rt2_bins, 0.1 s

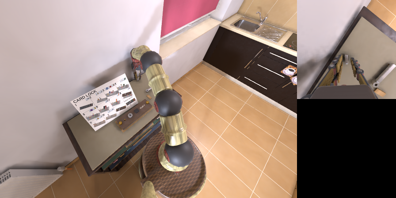R 789 -141 61, 0 1 -100, -65 -76 -1, 29. Base. Camera 42 156 905, 47 -26 -84, -49 -87 0

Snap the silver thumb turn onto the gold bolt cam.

0 128 128 124 128 129 130 200 128 128 128
